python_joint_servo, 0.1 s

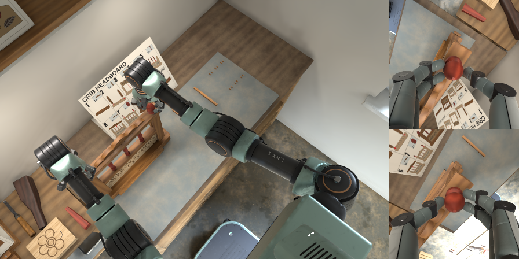R joints 70 -7 37 -3 -106 147, 696 -167 372, 0 0 -100, -78 -62 0, 28, tips 0 -24 145, 12 22 146, -12 21 146. L joints 70 -7 37 -3 -106 -147, 698 161 376, 0 0 -100, 89 46 1, 29, tips 0 23 145, 12 -23 147, -12 -22 147. Torso joints 922. Base. Camera 249 99 1415, 24 -27 -93, -76 -66 0
right.servo_j([1.215, -0.123, 0.643, -0.045, -1.858, 2.572])
right.gripper.move(0.028)
right.move_thumb(0.000, -0.024, 0.145)
right.move_index(0.012, 0.022, 0.146)
right.move_middle(-0.012, 0.021, 0.146)
left.servo_j([1.224, -0.127, 0.639, -0.048, -1.854, -2.563])
left.gripper.move(0.029)
left.move_thumb(0.000, 0.023, 0.145)
left.move_index(0.012, -0.023, 0.147)
left.move_middle(-0.012, -0.022, 0.147)
torso.move(0.922)
base.move(0.000, 0.000, 0.000)

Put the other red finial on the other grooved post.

right.servo_j([1.208, -0.123, 0.660, -0.040, -1.864, 2.163])
right.gripper.move(0.038)
right.move_thumb(0.000, -0.029, 0.145)
right.move_index(0.012, 0.026, 0.146)
right.move_middle(-0.012, 0.027, 0.146)
left.servo_j([1.210, -0.125, 0.667, -0.047, -1.865, -2.164])
left.gripper.move(0.039)
left.move_thumb(0.000, 0.028, 0.145)
left.move_index(0.012, -0.028, 0.147)
left.move_middle(-0.012, -0.027, 0.147)
